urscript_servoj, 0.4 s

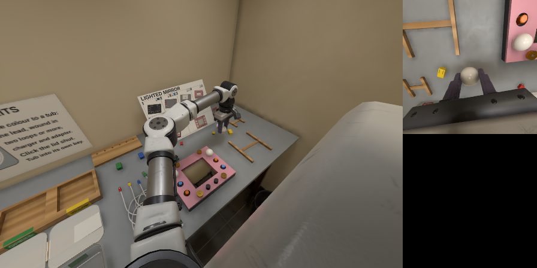R joints 20 98 90 65 84 93 89, 632 -511 106, 2 -1 -100, -10 99 -1, 39. Torso joints 575. Base. Head -38 40. Camera 237 -52 575, 60 -47 -65, -62 -79 0
servoj([0.3446, 1.7057, 1.5681, 1.1409, 1.4651, 1.6183, 1.5493])
rq_move(165)
set_torso([0.575])
set_base([0.000, 0.000, 0.0000])
set_head([-0.6647, 0.7060])

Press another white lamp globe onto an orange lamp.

servoj([0.0616, 1.7045, 1.5066, 1.6874, 1.4383, 1.6178, 1.3463])
rq_move(188)
set_base([0.000, 0.000, -0.0001])
